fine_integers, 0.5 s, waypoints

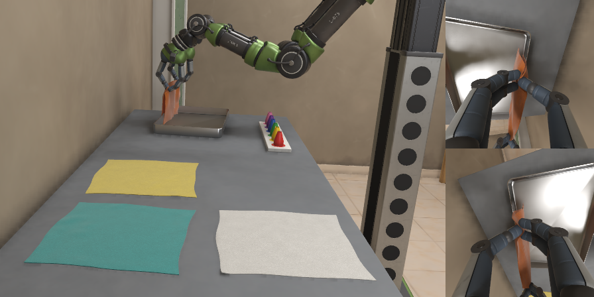R 723 -97 152, 14 0 -99, -99 5 -14, 0, tips 0 -5 142, 12 7 144, -12 7 144. L 724 94 153, 14 0 -99, 99 5 14, 0, tips 0 6 142, 12 -7 144, -12 -8 144. Base. Camera 404 1646 397, 7 -96 -28, -99 -9 5
72316,-9687,15169,-20960,22035,-1467,0,0,-478,14166,1152,655,14394,-1151,701,14388,72371,9449,15273,20934,21963,1467,0,0,553,14179,1152,-656,14391,-1152,-828,14445,0,0,0

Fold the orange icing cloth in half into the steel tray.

70547,-9716,12239,-20857,21917,-1679,0,0,1537,12866,1152,-983,13530,-1152,-881,13565,70552,9529,12360,20829,21843,1683,0,0,-1420,12949,1152,895,13632,-1151,892,13541,-2,16,0
